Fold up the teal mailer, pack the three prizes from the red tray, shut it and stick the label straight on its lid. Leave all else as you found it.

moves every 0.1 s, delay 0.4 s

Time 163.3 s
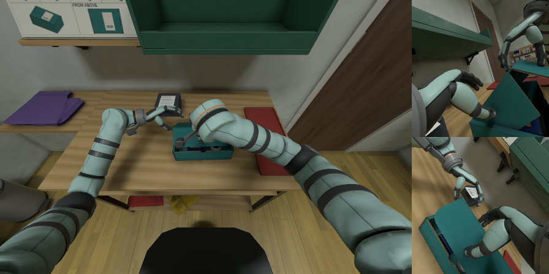C553 R492596327496599513470486594059t512503604i518575605m503575605e567590295 L470604349571570490441551437056t513495605i518427606m503426605e408604274 E500543

L506506511493507521500
L505512508495506518500
L504520502497504512500
L502526496499502506500
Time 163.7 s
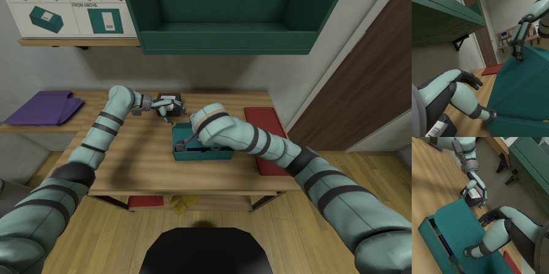C553 R492596327496599513470486595059t512503604i518575605m503575605e567590294 L471607357545586475422523442058t513496604i518426605m503425605e412588290 E500543

L501521491500501502500
Rt501502501 L501512489
L501505492
L500500496
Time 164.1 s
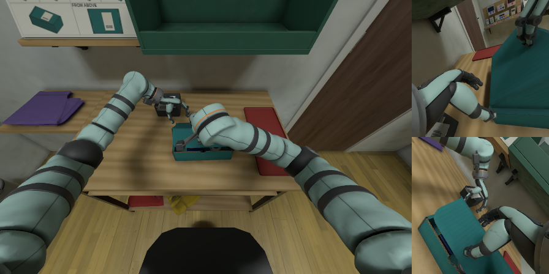C553 R492596327496599513470486595059t513503604i518575605m503575605e566590294 L472614359522591465415501448058t513496604i518426605m503425605e418584295 E500543

Rt501502500
hold
R500499499501500501500i499499501
R500503498507500503500
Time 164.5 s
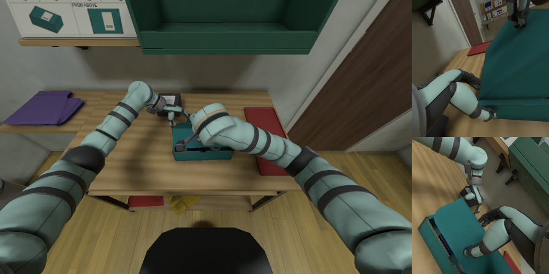C553 R492596327496599513470486595059t513503605i518575605m503575605e567590294 L472620356521591465414500448059t513496604i518425605m503425605e417587293 E500543

R501508497515500505500
R501511498517500505500 L501499498
R500512501516500505500 Li500501500
R500512505512499504500
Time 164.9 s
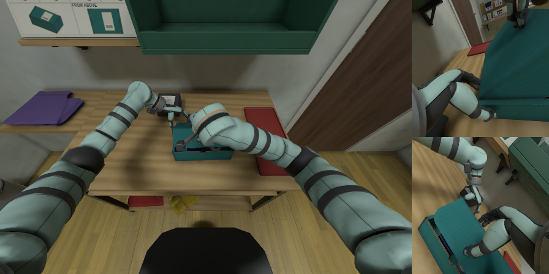C553 R492596327495599515471484594059t513503605i517575606m503575605e568591293 L472620356521591465415500448059t513496604i518425605m503425605e417587293 E500543

R500513508508499502500t501502499i501500499
R500514506504500501500i501501499
R500514500502500501500
R500513496500500500500 Li501501500
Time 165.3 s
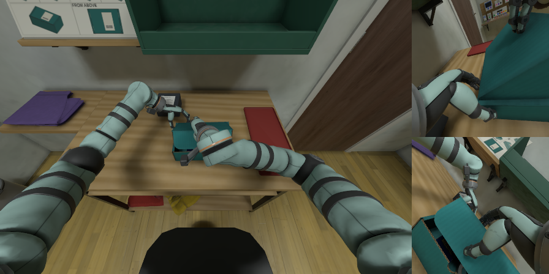C553 R492601328488592537472461588058t513504605i517574606m503575605e574595290 L472620356521591465415500448059t513496604i517425605m503425605e417587293 E500543

R500512494
R500507496499500500500t500501501
Ri500498501 Li501502501
Rt499503501i500497501
